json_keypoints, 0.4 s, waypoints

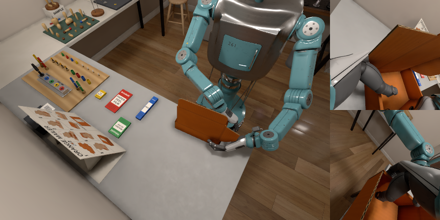R 505 120 33, 9 3 -100, -2 100 3, 45, tips 15 16 125, 21 77 125, 4 77 125. L 601 94 81, -24 -95 -20, -89 13 44, 74, tips 15 -2 124, 21 -91 126, 5 -91 125. Base. Camera 1017 117 853, -44 -33 -83, -54 84 -5
{"right": {"points": [495.1, 116.5, 152.5, 506.0, 87.3, 32.1, 504.7, 152.5, 33.9], "thumb": [14.9, 16.4, 124.6], "index": [21.4, 76.6, 125.5], "middle": [3.9, 76.7, 125.4]}, "left": {"points": [629.9, 208.3, 104.9, 558.9, 100.8, 101.7, 642.6, 88.1, 60.1], "thumb": [14.8, -2.1, 124.3], "index": [21.3, -91.4, 125.7], "middle": [4.5, -91.5, 125.4]}, "base": [0.0, 0.0, 0.000]}

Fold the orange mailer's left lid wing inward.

{"right": {"points": [489.0, 113.4, 180.5, 499.8, 84.0, 60.1, 498.6, 149.7, 61.8], "thumb": [15.5, 16.2, 123.6], "index": [21.3, 76.9, 125.5], "middle": [3.9, 77.3, 125.6]}, "left": {"points": [622.0, 224.6, 107.3, 571.8, 110.5, 96.8, 635.4, 107.4, 65.5], "thumb": [14.8, -15.7, 124.3], "index": [21.3, -80.5, 125.8], "middle": [4.5, -77.9, 125.4]}, "base": [-0.1, 0.0, 0.000]}
